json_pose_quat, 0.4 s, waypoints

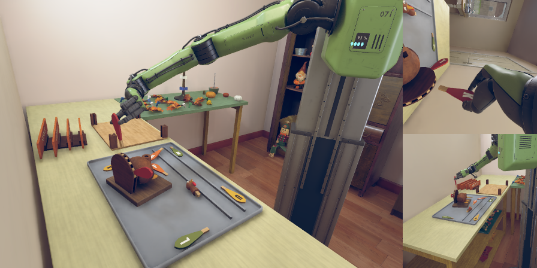R 365 -639 252, 88 -19 -43, 31 92 23, 16, tips 15 25 124, 15 68 125, 7 45 63, -11 43 56. Base. Camera 901 -169 495, -87 -32 -37, -37 93 6
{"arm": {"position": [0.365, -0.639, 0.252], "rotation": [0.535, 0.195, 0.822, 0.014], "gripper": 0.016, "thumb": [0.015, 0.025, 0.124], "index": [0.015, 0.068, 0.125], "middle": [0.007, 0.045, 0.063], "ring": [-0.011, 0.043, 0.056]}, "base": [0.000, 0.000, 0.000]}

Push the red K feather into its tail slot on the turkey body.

{"arm": {"position": [0.368, -0.630, 0.237], "rotation": [0.558, 0.193, 0.807, 0.006], "gripper": 0.001, "thumb": [0.017, 0.050, 0.116], "index": [0.018, 0.044, 0.117]}}
